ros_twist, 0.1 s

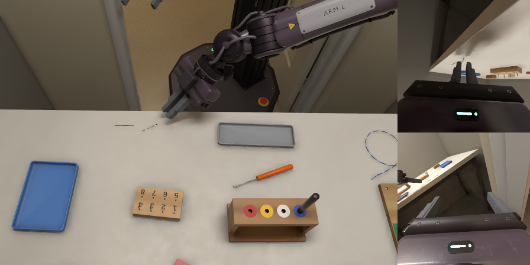R 337 -85 9, 87 45 -20, 37 -86 -34, 110. L 487 304 37, 74 -7 -67, 10 100 0, 11. Camera 715 679 721, -32 -37 -87, -81 59 5

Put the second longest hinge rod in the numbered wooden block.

right_twist: {linear: {x: 0.000, y: 0.000, z: 0.000}, angular: {x: 0.00, y: 0.00, z: 0.00}}
right_gripper: {position: 0.110}
left_twist: {linear: {x: 0.088, y: -0.012, z: -0.048}, angular: {x: 0.00, y: 0.00, z: 0.00}}
left_gripper: {position: 0.011}
